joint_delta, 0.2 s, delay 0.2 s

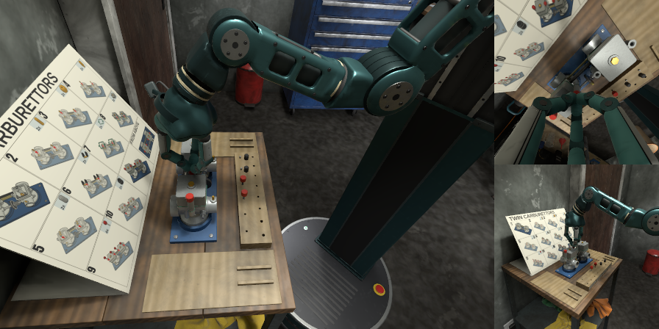R joints 37 20 92 8 -72 168, 466 -272 144, 0 0 -100, -91 42 0, 0, tips 0 -7 152, 5 3 150, -7 4 152. Torso joints 836. Base. Camera 657 40 520, -52 -46 -72, -72 69 8

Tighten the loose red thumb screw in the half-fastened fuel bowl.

R511502516538474447516t500518489i478487484m524486482 B500500500
